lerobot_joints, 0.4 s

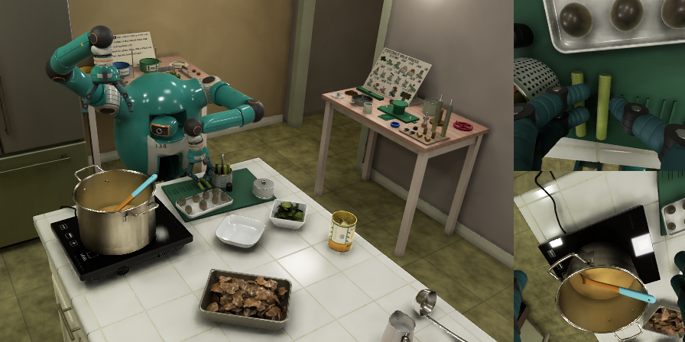R joints 141 72 -92 71 117 -116 -49, 442 -309 423, 11 -3 -99, 18 98 0, 126, tips 0 -75 146, 12 74 147, -12 74 147. L joints 97 35 -72 97 -88 100 -7, 423 35 63, 0 15 -99, 2 -99 -15, 16, tips 0 17 145, 12 -16 146, -12 -16 147. Torso joints 479. Base. Camera 2062 -615 1115, -76 42 -50, 45 89 6
{"right_j1.pos": 141.4, "right_j2.pos": 72.0, "right_j3.pos": -92.4, "right_j4.pos": 70.7, "right_j5.pos": 117.2, "right_j6.pos": -115.6, "right_j7.pos": -48.6, "right_grip.pos": 100, "right_thumb_x.pos": 0.0, "right_thumb_y.pos": -74.9, "right_thumb_z.pos": 145.6, "right_index_x.pos": 11.5, "right_index_y.pos": 73.7, "right_index_z.pos": 146.7, "right_middle_x.pos": -11.5, "right_middle_y.pos": 73.7, "right_middle_z.pos": 146.7, "left_j1.pos": 97.1, "left_j2.pos": 34.9, "left_j3.pos": -71.9, "left_j4.pos": 96.5, "left_j5.pos": -88.2, "left_j6.pos": 99.5, "left_j7.pos": -7.2, "left_grip.pos": 13, "left_thumb_x.pos": 0.0, "left_thumb_y.pos": 17.1, "left_thumb_z.pos": 145.1, "left_index_x.pos": 11.5, "left_index_y.pos": -16.3, "left_index_z.pos": 146.4, "left_middle_x.pos": -11.5, "left_middle_y.pos": -16.4, "left_middle_z.pos": 146.6, "t1.pos": 478.6, "forward.pos": 0.0, "left.pos": 0.0, "turn_left.pos": 0.0}

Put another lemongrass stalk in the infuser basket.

{"right_j1.pos": 141.4, "right_j2.pos": 72.0, "right_j3.pos": -92.4, "right_j4.pos": 70.7, "right_j5.pos": 117.2, "right_j6.pos": -115.6, "right_j7.pos": -48.6, "right_grip.pos": 100, "right_thumb_x.pos": 0.0, "right_thumb_y.pos": -74.9, "right_thumb_z.pos": 145.6, "right_index_x.pos": 11.5, "right_index_y.pos": 73.6, "right_index_z.pos": 146.8, "right_middle_x.pos": -11.5, "right_middle_y.pos": 73.6, "right_middle_z.pos": 146.8, "left_j1.pos": 95.6, "left_j2.pos": 34.5, "left_j3.pos": -73.0, "left_j4.pos": 96.5, "left_j5.pos": -89.9, "left_j6.pos": 98.1, "left_j7.pos": -7.3, "left_grip.pos": 13, "left_thumb_x.pos": 0.0, "left_thumb_y.pos": 17.2, "left_thumb_z.pos": 145.1, "left_index_x.pos": 11.5, "left_index_y.pos": -15.8, "left_index_z.pos": 146.3, "left_middle_x.pos": -11.5, "left_middle_y.pos": -16.5, "left_middle_z.pos": 146.6, "t1.pos": 478.6, "forward.pos": 0.0, "left.pos": 0.0, "turn_left.pos": 0.0}
